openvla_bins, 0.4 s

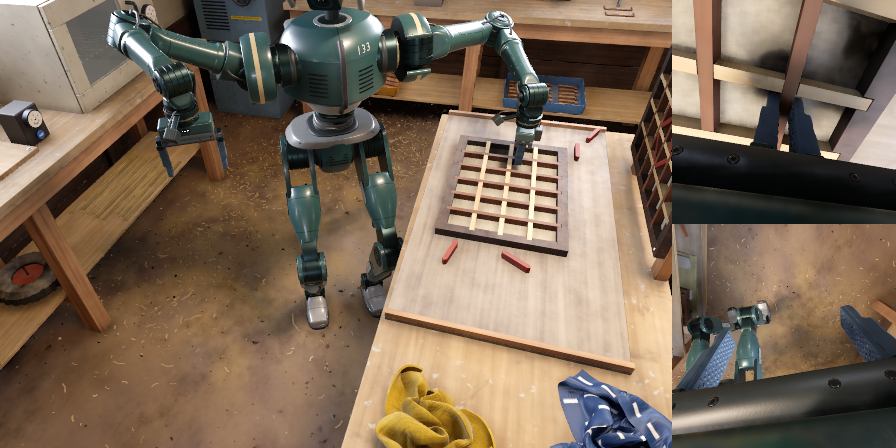R -313 -130 1138, 5 75 67, -98 17 -12, 110. L 545 -194 1506, 4 74 67, 31 -64 70, 11. Base. Camera 1715, -5 -74 -67

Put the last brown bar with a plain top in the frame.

128 128 128 128 128 128 255 127 129 128 128 129 127 51 128 128 128
